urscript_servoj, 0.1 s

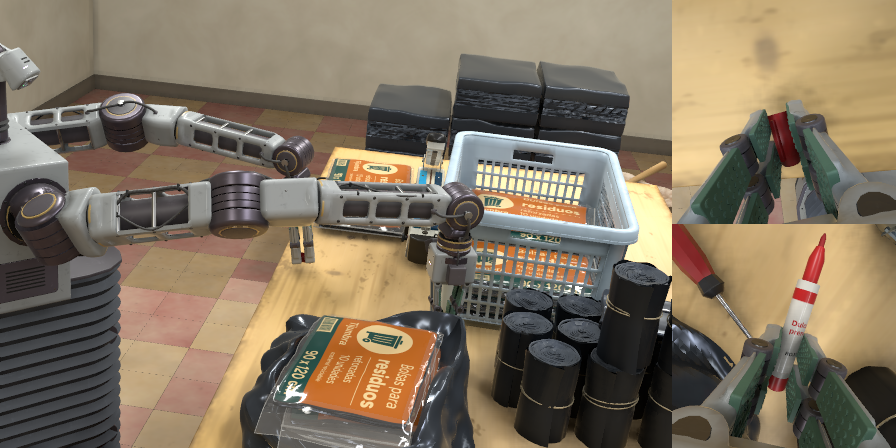R joints -62 133 34 34 129 -88 -84, 640 -687 882, 0 0 -100, 87 -49 0, 16. L joints 104 -21 -106 39 -69 78 -157, 625 -244 843, 12 -9 -99, -57 -82 1, 17. Torso joints 144. Camera -542 -1803 1713, 58 72 -38, 80 -60 8
servoj([-1.0829, 2.3252, 0.5858, 0.5890, 2.2513, -1.5273, -1.4601]) # right
rq_move(219) # right
servoj([1.8078, -0.3645, -1.8586, 0.6825, -1.2004, 1.3646, -2.7381]) # left
rq_move(216) # left
set_torso([0.144])

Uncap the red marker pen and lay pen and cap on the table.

servoj([-1.1337, 2.3207, 0.5691, 0.5954, 2.2832, -1.4633, -1.4685]) # right
rq_move(255) # right
servoj([1.7964, -0.3620, -1.8654, 0.6893, -1.2066, 1.3513, -2.7346]) # left
rq_move(255) # left
